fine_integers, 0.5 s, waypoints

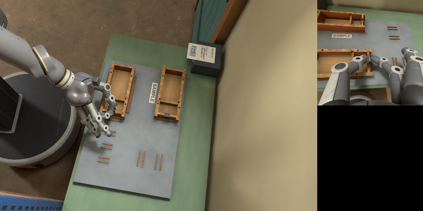R 573 -180 99, 69 -18 -70, -20 -98 6, 10, tips 0 -18 175, 30 95 176, 0 15 177, -30 96 176. Base. Camera 672 -510 969, 8 37 -93, 100 2 9
57315,-17985,9866,27700,-2424,11449,994,0,-1824,17492,3034,9535,17598,0,1500,17669,-3034,9630,17556,0,0,0

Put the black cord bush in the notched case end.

57324,-17740,8837,27812,-2336,11473,0,0,-1041,17210,3034,9482,17631,0,324,17188,-3034,9606,17582,-1,0,-1
